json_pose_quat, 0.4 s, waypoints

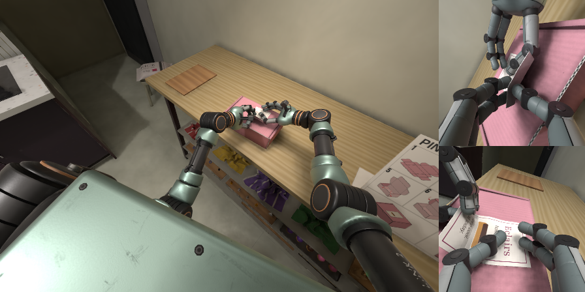R 706 75 94, 30 87 -39, 94 -19 30, 15, tips 0 -16 145, 12 16 146, -12 17 146. L 645 114 107, 80 -38 -45, -57 -30 -76, 0, tips 0 9 145, 12 -7 146, -12 -7 146. Base. Camera 118 29 627, 52 23 -82, 41 -91 0
{"right": {"position": [0.706, 0.075, 0.094], "rotation": [0.242, -0.589, -0.589, -0.497], "gripper": 0.015, "thumb": [0.000, -0.016, 0.145], "index": [0.012, 0.016, 0.146], "middle": [-0.012, 0.017, 0.146]}, "left": {"position": [0.645, 0.114, 0.107], "rotation": [0.149, -0.633, 0.571, -0.502], "gripper": 0.000, "thumb": [0.000, 0.009, 0.145], "index": [0.012, -0.007, 0.146], "middle": [-0.012, -0.007, 0.146]}, "base": [0.000, 0.000, 0.000]}

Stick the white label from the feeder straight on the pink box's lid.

{"right": {"position": [0.706, 0.074, 0.089], "rotation": [0.240, -0.591, -0.591, -0.494], "gripper": 0.020, "thumb": [0.000, -0.021, 0.147], "index": [0.012, 0.017, 0.147]}, "left": {"position": [0.651, 0.114, 0.106], "rotation": [0.101, -0.672, 0.596, -0.427], "gripper": 0.009, "thumb": [0.000, 0.014, 0.145], "index": [0.012, -0.013, 0.146], "middle": [-0.012, -0.012, 0.147]}, "base": [0.000, -0.001, 0.000]}
